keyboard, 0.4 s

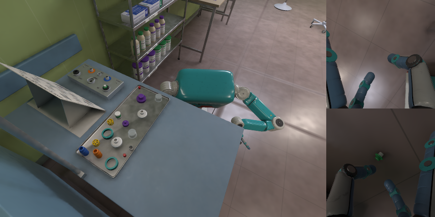R 78 1487 523, 1 100 -1, -94 1 35, 24, tips 0 -19 122, 92 0 113, 0 18 122, -92 0 112. L 605 1104 496, 28 92 -28, -76 3 -64, 36, tips 0 25 124, 96 0 108, 0 -24 123, -96 0 108. Base. Camera 1578, 3 81 59, 100 -3 0

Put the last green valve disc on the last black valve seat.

R> d5 f42 s11 q2 z4 thumb 0 -2 1 middle 0 4 2 ring -1 0 -1
